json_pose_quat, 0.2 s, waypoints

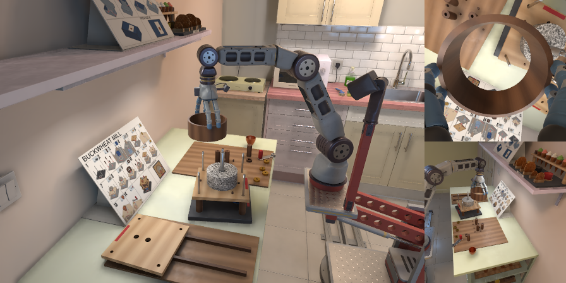R 846 237 317, 0 0 -100, -55 83 0, 126, tips 19 -82 141, 18 82 141, -18 82 141, -18 -82 142. Base. Camera 554 1312 746, 22 -88 -43, -97 -25 1
{"arm": {"position": [0.846, 0.237, 0.317], "rotation": [0.001, 0.289, -0.957, 0.000], "gripper": 0.126, "thumb": [0.019, -0.082, 0.141], "index": [0.018, 0.082, 0.141], "middle": [-0.018, 0.082, 0.141], "ring": [-0.018, -0.082, 0.142]}, "base": [0.000, 0.000, 0.000]}

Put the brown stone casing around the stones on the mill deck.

{"arm": {"position": [0.807, 0.285, 0.334], "rotation": [0.001, 0.321, -0.947, 0.001], "thumb": [0.018, -0.066, 0.147], "index": [0.018, 0.055, 0.149], "middle": [-0.018, 0.056, 0.149], "ring": [-0.018, -0.055, 0.150]}}
